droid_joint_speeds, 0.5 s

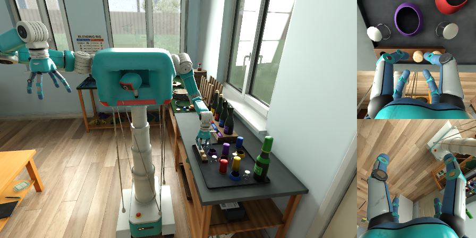R joints 82 81 -51 116 -68 105 148, 367 -317 548, 0 0 -100, 0 100 0, 126, tips 0 -73 123, 72 0 123, 0 72 123, -72 0 123. L joints -31 23 3 121 -156 90 46, 157 403 82, -2 -1 -100, 70 71 -2, 45, tips 0 29 123, 29 0 123, 0 -30 123, -29 0 123. Torso joints 583. Base. Camera 1176 82 793, -89 14 -44, 14 99 2

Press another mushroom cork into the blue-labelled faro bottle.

[0.00, 0.00, 0.00, 0.00, 0.00, 0.00, 0.00, 0.00, 0.000, 0.000, 0.000, 0.000, 0.000, 0.000, 0.000, 0.000, 0.000, 0.000, 0.000, 0.000, 0.03, -0.01, -0.03, -0.06, -0.02, -0.03, -0.01, 0.65, 0.000, -0.005, 0.001, -0.004, 0.000, -0.001, 0.000, 0.004, 0.000, 0.004, 0.000, 0.001, 0.000, 0.000, 0.000, 0.000]
